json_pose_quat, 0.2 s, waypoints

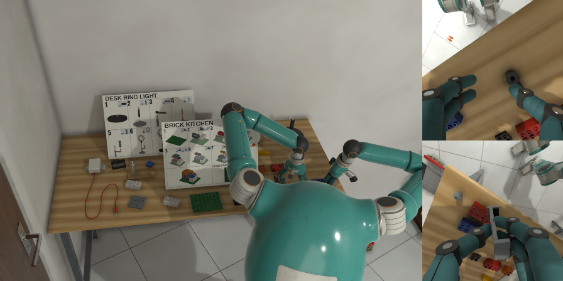R 379 -81 109, 9 18 -98, -86 51 2, 0, tips 0 -7 145, 12 8 146, -12 9 146. L 384 69 56, -1 0 -100, 22 98 0, 46, tips 0 32 145, 12 -31 147, -12 -31 146. Base. Camera -919 162 1416, 73 15 -67, 23 -97 3
{"right": {"position": [0.379, -0.081, 0.109], "rotation": [0.083, -0.494, 0.864, 0.058], "gripper": 0.000, "thumb": [0.000, -0.007, 0.145], "index": [0.012, 0.008, 0.146], "middle": [-0.012, 0.009, 0.146]}, "left": {"position": [0.384, 0.069, 0.056], "rotation": [0.002, -0.112, -0.994, 0.002], "gripper": 0.046, "thumb": [0.000, 0.032, 0.145], "index": [0.012, -0.031, 0.147], "middle": [-0.012, -0.031, 0.146]}, "base": [0.000, 0.000, 0.000]}

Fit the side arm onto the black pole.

{"right": {"rotation": [0.088, -0.494, 0.863, 0.055], "gripper": 0.001, "thumb": [0.000, 0.020, 0.128], "index": [0.012, -0.014, 0.134], "middle": [-0.012, -0.013, 0.134]}, "left": {"position": [0.385, 0.086, 0.073], "rotation": [0.002, 0.060, -0.998, -0.002], "gripper": 0.045}}
